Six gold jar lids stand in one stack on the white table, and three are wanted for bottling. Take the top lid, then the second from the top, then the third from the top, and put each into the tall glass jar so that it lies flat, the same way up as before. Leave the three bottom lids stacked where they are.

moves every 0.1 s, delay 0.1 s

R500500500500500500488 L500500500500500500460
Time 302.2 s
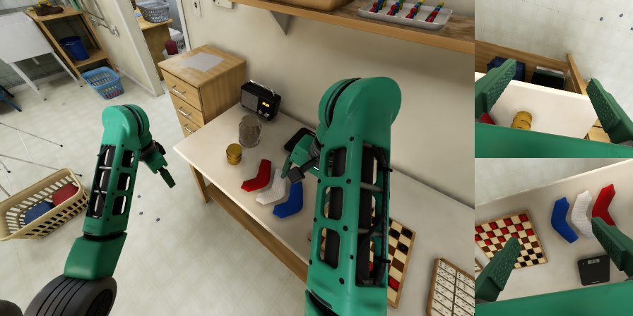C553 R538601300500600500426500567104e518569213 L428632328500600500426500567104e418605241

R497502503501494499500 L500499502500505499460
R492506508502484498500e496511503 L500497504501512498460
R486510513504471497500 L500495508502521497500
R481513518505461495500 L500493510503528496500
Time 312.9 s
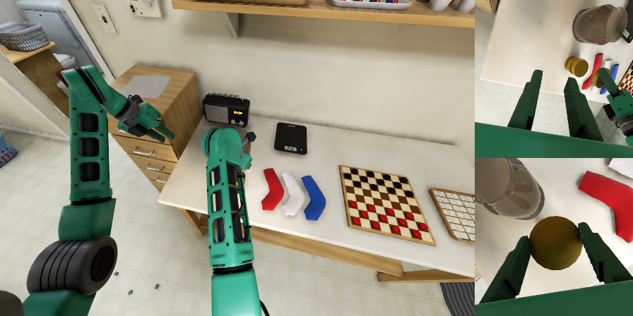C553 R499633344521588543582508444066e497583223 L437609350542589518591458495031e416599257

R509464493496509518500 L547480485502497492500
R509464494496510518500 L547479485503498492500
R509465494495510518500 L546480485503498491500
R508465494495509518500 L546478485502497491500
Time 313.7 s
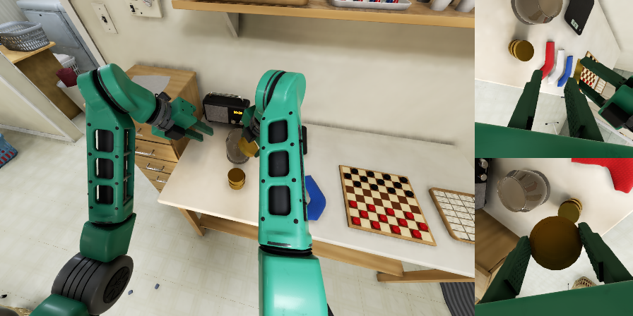C553 R506604340485593532553535423066e510567227 L474592338559576528579439499031e422607252

R505477497498506511500 L546480486502498492500
R503488498499503506500 L544490492502498493500
L541501498502498494500
L533511504
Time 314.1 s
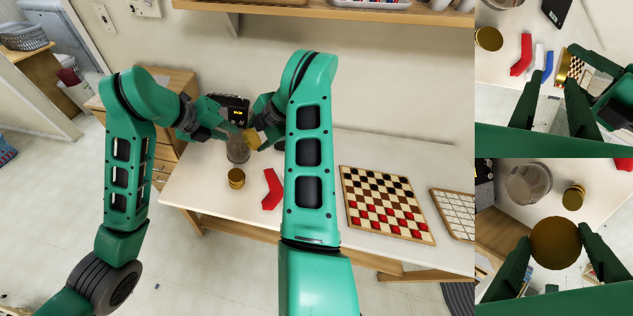C553 R508595338472591531540540417066e514562228 L495585333566568533572431499031e426609252

R500500500500500500500 L524515507
L515514508
L509509505
L503504503
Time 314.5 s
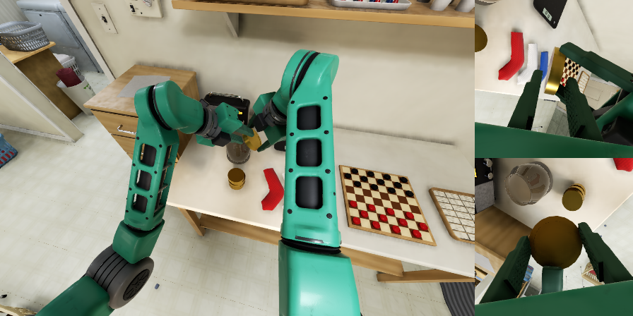C553 R508595338472591531540540417066e514562228 L504590335567566534571429499031e430614255

hold
L500501500
L500500500500500500468
hold
hold
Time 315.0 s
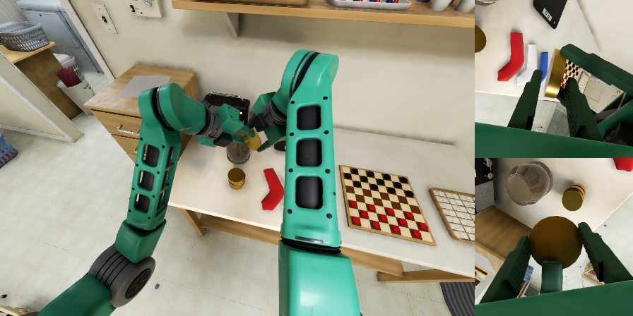C553 R508595338472591531540540417066e514562228 L505591336567566534571429499031e430615255

hold
hold
hold
hold
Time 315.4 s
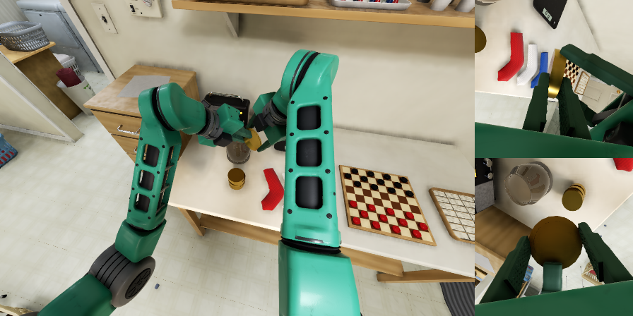C553 R508595338472591531540540417066e514562228 L505591336567566534571429499015e430615255

hold
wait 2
R500500500500500500518
hold
hold
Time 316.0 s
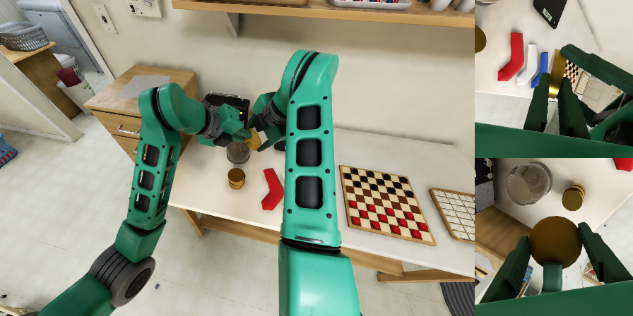C553 R508595338472591531540540417066e514562228 L505591336567566534571429499014e430615255

hold
hold
hold
hold
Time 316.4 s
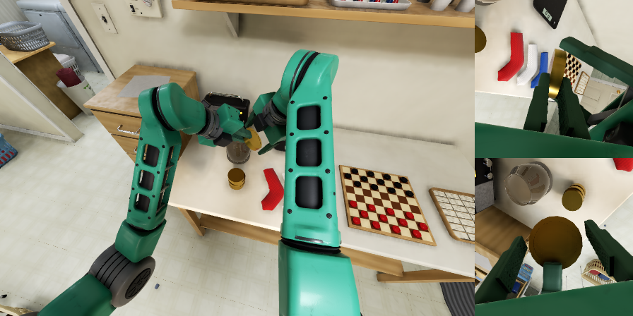C553 R508595338472591531540540417084e514562228 L505591336567566534571429499014e430615255

hold
R502497500500500500508 L498498499
R507492500 L493495497
R509495501500499497500e503505504 L484497501499501503500
R506507502501496493500 L474503511497503507500
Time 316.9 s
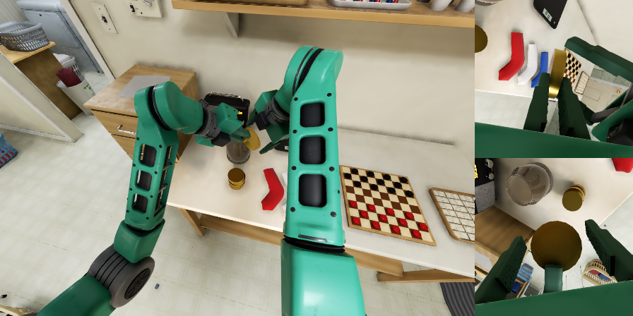C553 R509593338472591531540540417085e515561228 L504590335567566534571429499014e430615255

R498521503502494489500 L466509522496504512500
R493528505503492486500e493509499 L462512529495505516500e502484531
R491532505503492485500e484520496 L461515532495506517500e502480531
R490533505504492485500e484524496 L461516533494506517500e500487518
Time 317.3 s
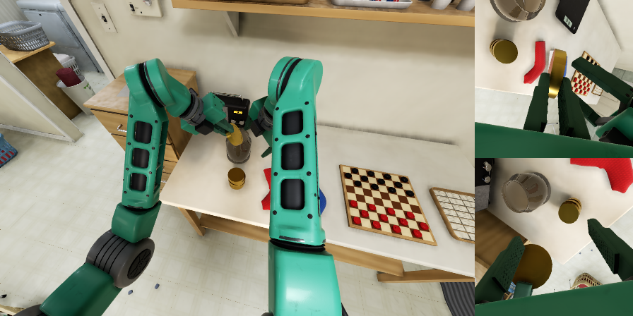C553 R509599339482593532551536422093e512565229 L491592342558577527580440498014e430610263

R489533504504492485500 L460516532494506517500
R490534504503492485500 L460516533494506518500
R490532505503492485500 L460514534495506518500
R490530505503493485500 L460514533496506518500
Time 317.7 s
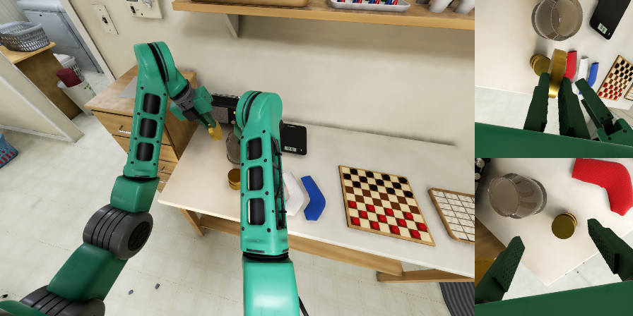C553 R505616341500594535568526431093e506576227 L473601358537592514593463494014e429600274

R490533504503492485500 L459515533495506518500
R490532505503492486500 L459514533495506517500
R490531506504492486500 L460514533496506517500
R490530506504492485500 L462517532496506517500
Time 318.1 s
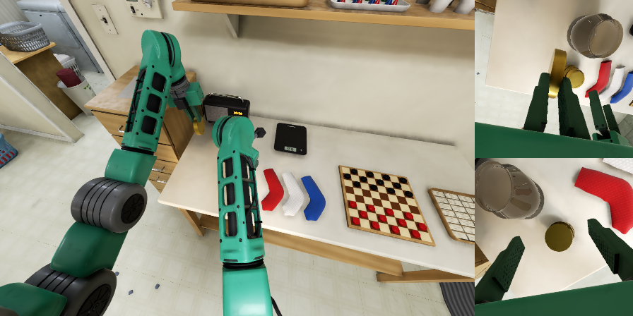C553 R501628343515590540579513440093e500584225 L457607371516599504598485488014e429586283

R490530504503493486500 L470519525497505513500
R492522504502495489500 L482520515499503508500
R495515502502496493500 L494517506
R498506501501498497500 L500510501
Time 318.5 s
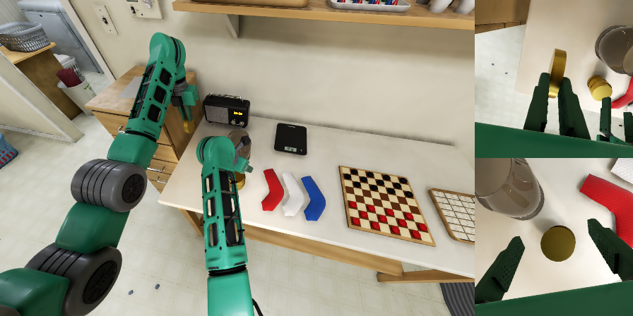C553 R498638345526586545585502448093e495589223 L447613379501600500599499483014e429580291

R500502500
hold
hold
hold
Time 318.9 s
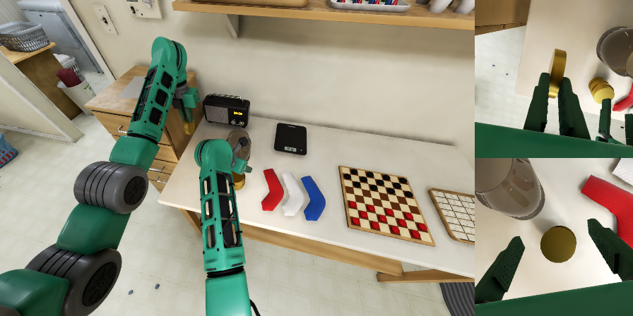C553 R497640345527584546586500449093e494590223 L446616380500600500599500483014e429582291

hold
R499509500
R498520499
R497530497
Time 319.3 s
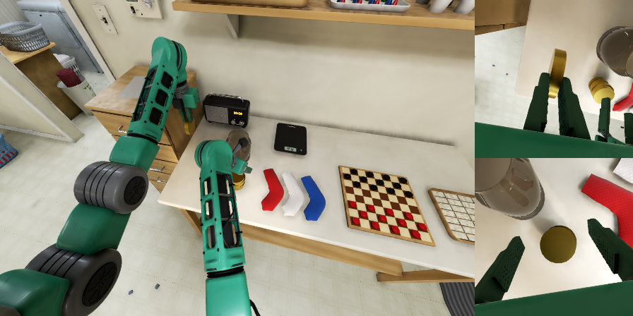C553 R497642345527584546586500449093e494590223 L446616380500600500599500483014e429582291

R497531498
R498528499
R499522500
R499515500
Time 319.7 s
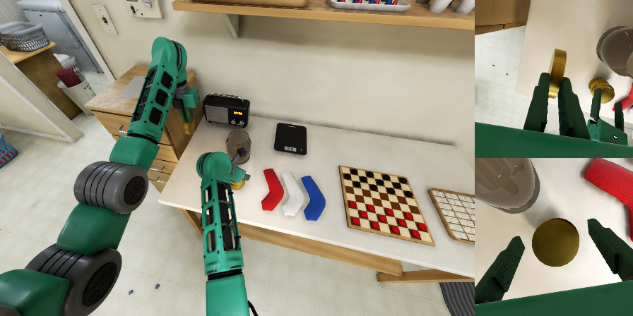C553 R496653345527584546586500449093e494593222 L446616380500600500599500483014e429581291

R499510500
R500505500
hold
hold
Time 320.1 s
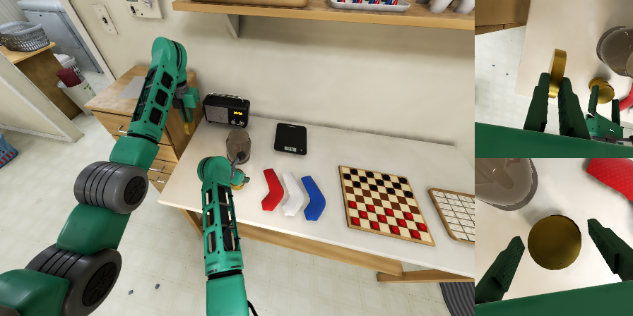C553 R496657345527584546586500449093e494594223 L446616380500600500599500483014e429582291

R500499500500500500460
R500499500500500500460
R500500500500500500460
hold
R500500500500500500460
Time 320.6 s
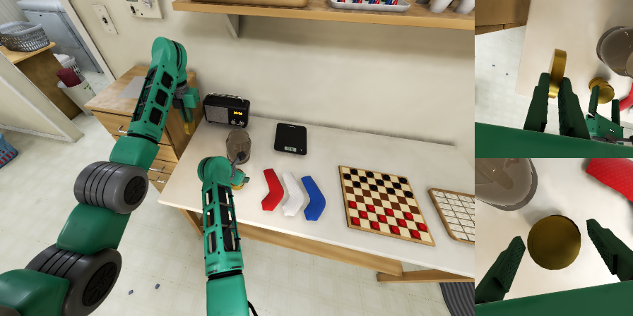C553 R496657345527584546586500449087e494594222 L446616380500600500599500483014e429582291

R500499500500500500460
R500500500500500500460
R500500500500500500490
R500500500500500500490
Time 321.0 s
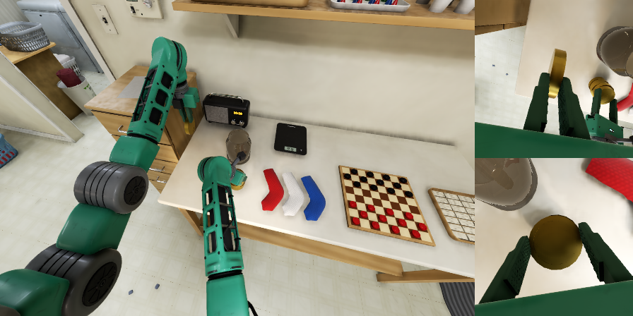C553 R496657345527584546586500449067e494594222 L446616380500600500599500483014e429582291

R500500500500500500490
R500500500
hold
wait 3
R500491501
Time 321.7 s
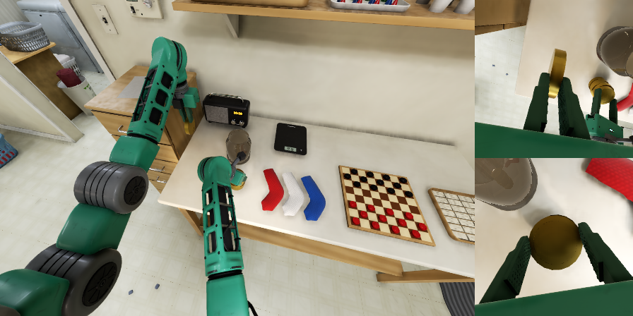C553 R496657344527584546586500449066e494594222 L446616380500600500599500483014e429582291

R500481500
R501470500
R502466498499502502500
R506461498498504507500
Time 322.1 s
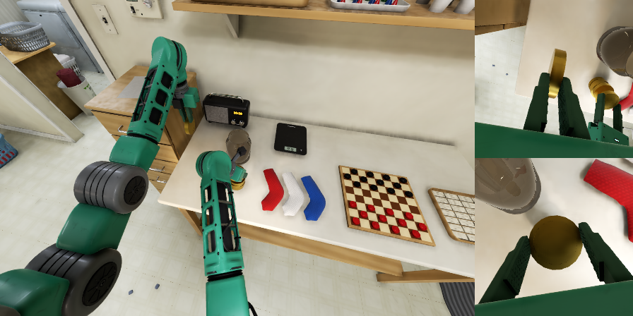C553 R496649344527584546586500449068e494594222 L446616380500600500599500483014e429581291

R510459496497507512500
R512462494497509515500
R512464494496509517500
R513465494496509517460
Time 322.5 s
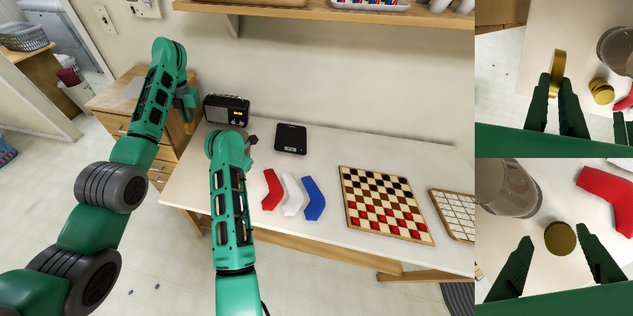C553 R500633343517589541579513440057e497589223 L446616380500600500599500483014e429582291

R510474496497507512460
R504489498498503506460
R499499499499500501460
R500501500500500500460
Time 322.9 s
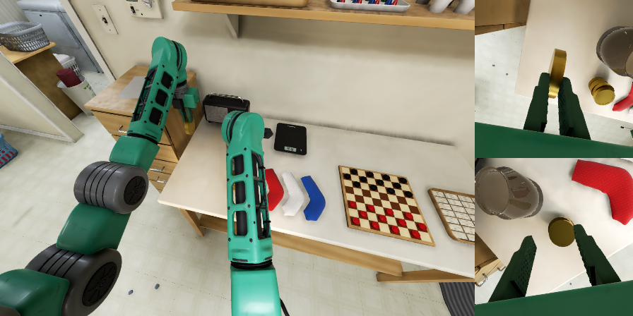C553 R503624341507593537572521434050e502584225 L446616380500600500599500483014e429581291

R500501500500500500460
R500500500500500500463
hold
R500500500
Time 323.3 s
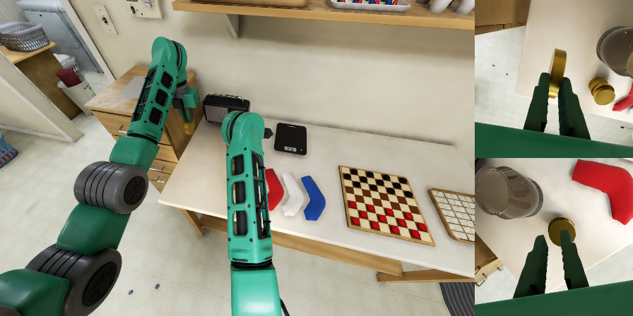C553 R503625341507593537572521434015e502584225 L446616380500600500599500483014e429582291

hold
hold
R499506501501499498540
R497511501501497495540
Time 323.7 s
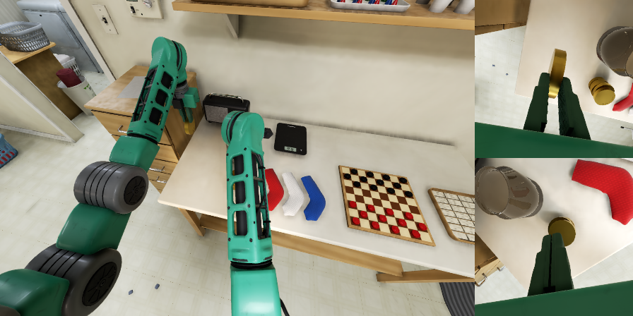C553 R503625341507592538572521434000e502584225 L446616380500600500599500483014e429582291

R494518501501495492540
R493519502502494490540
R493522503503494489540
R493523502503494489540
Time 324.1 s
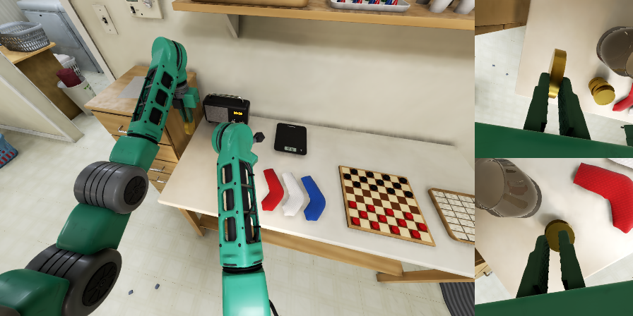C553 R501632342515590540579514440019e499587224 L446616380500600500599500483014e429581291

R493522502503494489540
R493521502502495490540
R493517503502495491540
R495513502502496493540
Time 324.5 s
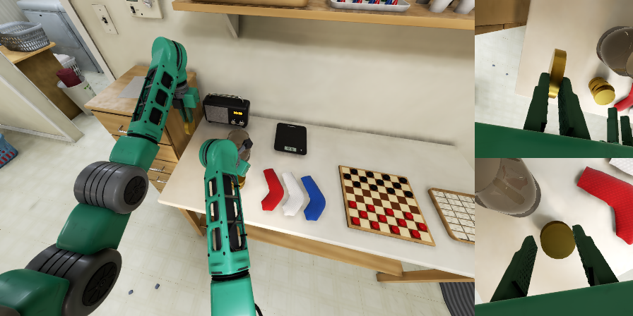C553 R498640343523587544584505446051e496592221 L446616380500600500599500483014e429581291

R497508501501498496532
hold
hold
hold
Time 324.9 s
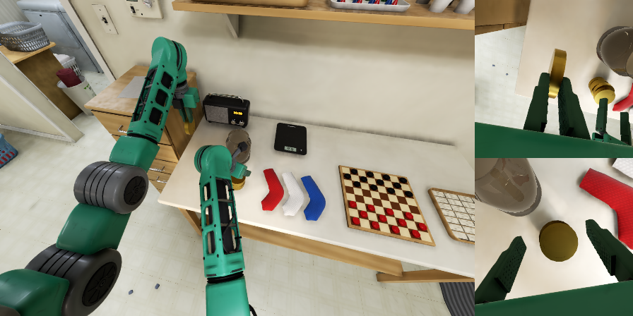C553 R497643343528584546586500449091e494594221 L446616380500600500599500483014e429582291

hold
R501511500
R501523500
R501530499
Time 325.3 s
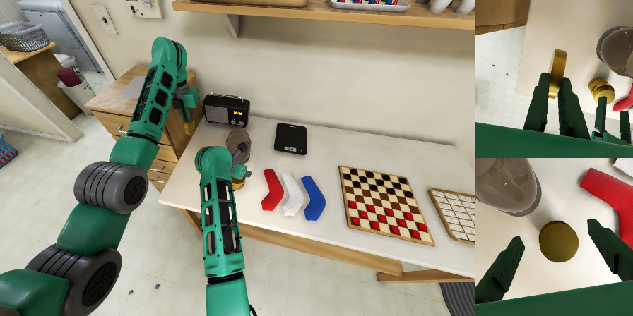C553 R497646343528584546586500449092e494594221 L446616380500600500599500483014e429582291

R500527499
R500520500
R500514500
R500506501
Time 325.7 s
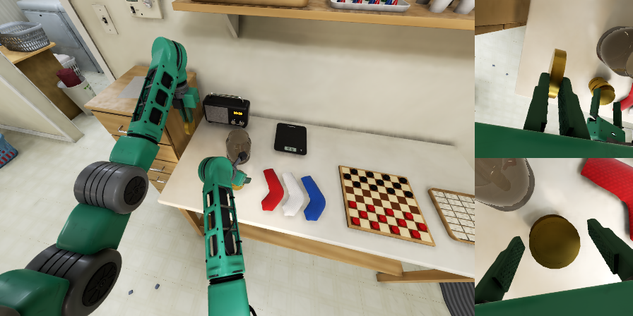C553 R497656343528584546586500449092e494596221 L446616380500600500599500483014e429581291

hold
hold
R500500499500500500460
R500500499500500500460
R500500500500500500460
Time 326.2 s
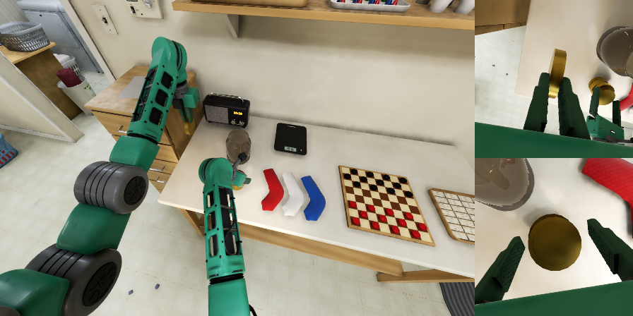C553 R497657343528584546586500449092e494596221 L446616380500600500599500483014e429582291

hold
hold
R500500500500500500460
R500500500500500500460
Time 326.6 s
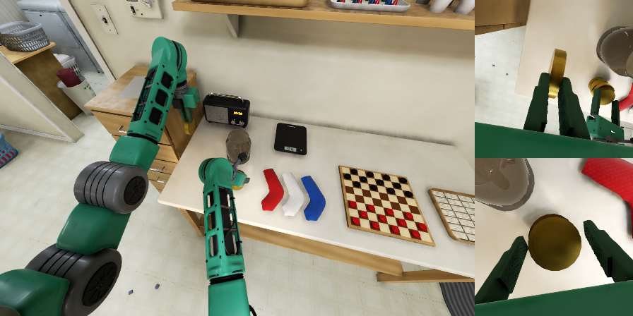C553 R497657343528584546586500449081e494596221 L446616380500600500599500483014e429581291

R500500500500500500460
R500500500500500500490
R500500500500500500490
R500500500500500500490
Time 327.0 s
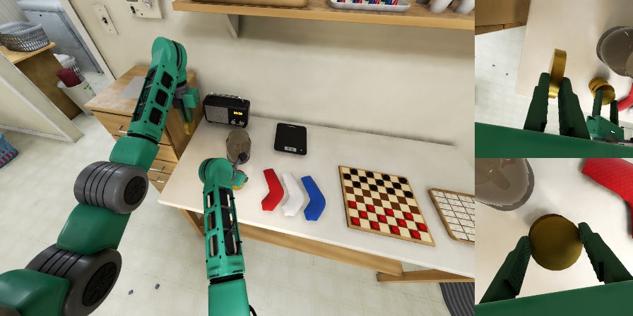C553 R497657343528584546586500449066e494596221 L446616380500600500599500483014e429582291

hold
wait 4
R500491500
R500480500
R500469500500500501500
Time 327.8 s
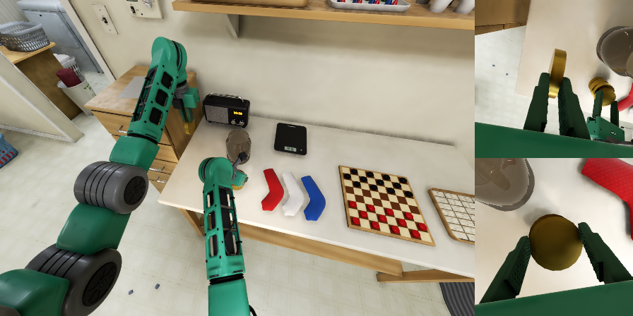C553 R497655343528584546586500449066e494596221 L446616380500600500599500483014e429581291

R502465499499501502500
R506462498498504507500
R509460497498507512500
R511460496497509516500
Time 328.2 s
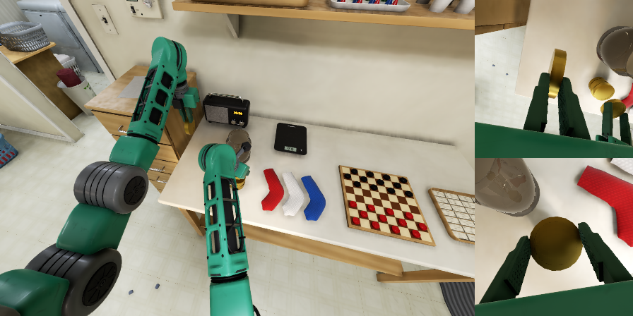C553 R498641343524586544584505446066e495594221 L446616380500600500599500483014e429581291

R512464495496509516500
R512465495496509516500
R512465495496510517500
R512464495496510517500
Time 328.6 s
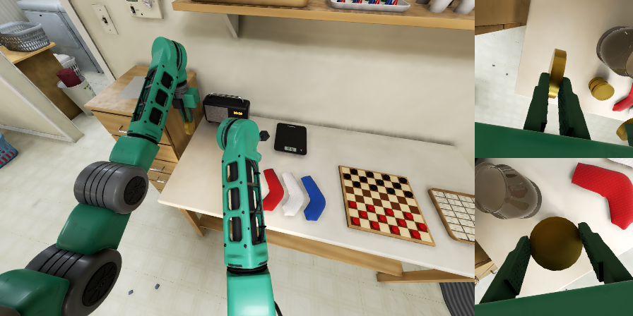C553 R503626341509592538573520435066e501587223 L446616380500600500599500483014e429582291

R512463496496509517500
R511464496496509517500
R512465495496509517500 L502500500
R512464495497509517500 L511501500
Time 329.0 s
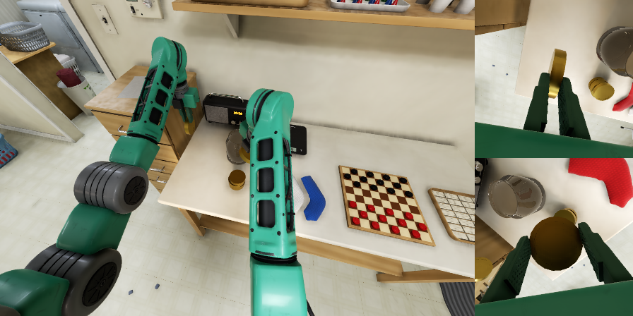C553 R508611339491594533557532425066e508578226 L447616380500600500599500483014e429582291

R511464496497509516500 L523501501
R509469497497508513500 L536502502
R507476498498506510500 L544503503
R504489498498503506500 L548503503500501500500
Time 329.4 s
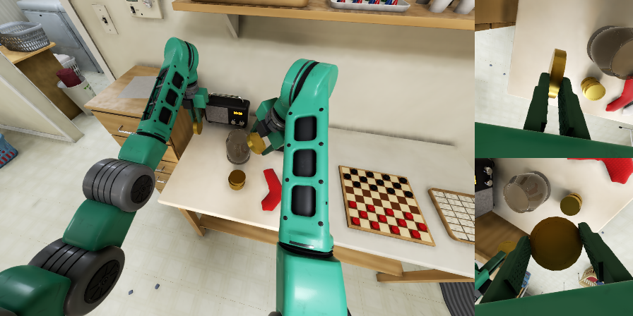C553 R512597337476592532541539418066e515570228 L457616380500600500599500483014e433581292

L548503502
R500499500 L548502502
L548503502
L549503503
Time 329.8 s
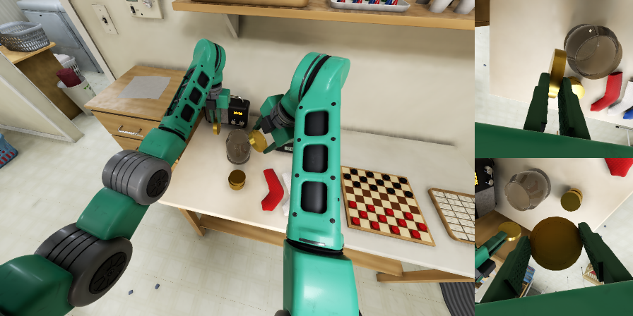C553 R513595337473591531538540416066e516568228 L477618381499600500598501482014e442579296

L548503503501501499500
L540502503
L530501502
L517501501
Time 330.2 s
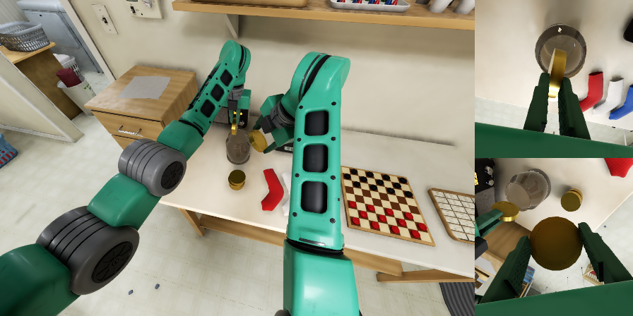C553 R513595337473591531538540416066e516568229 L494619382500600500598500481014e451574299

hold
L500501500500500500500
hold
hold
L499510501
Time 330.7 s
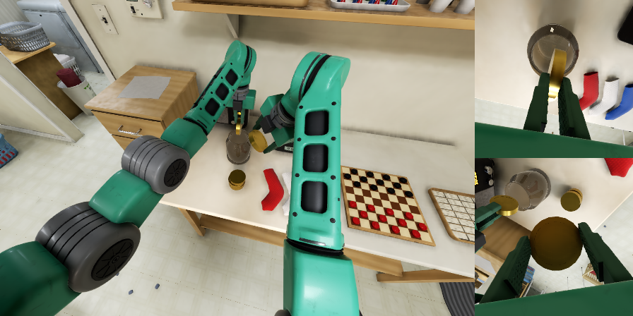C553 R513595337473591531538540416066e516568229 L497619382500600500598500481014e453572299

L499521501
L499536500
L500543500
L500550500
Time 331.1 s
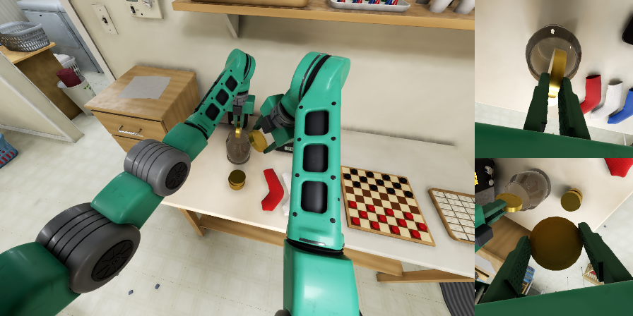C553 R513595337473591531538540416066e516568229 L497626382500600500598500481014e453576299

L501549500
L504547499
L508543499
L509537499
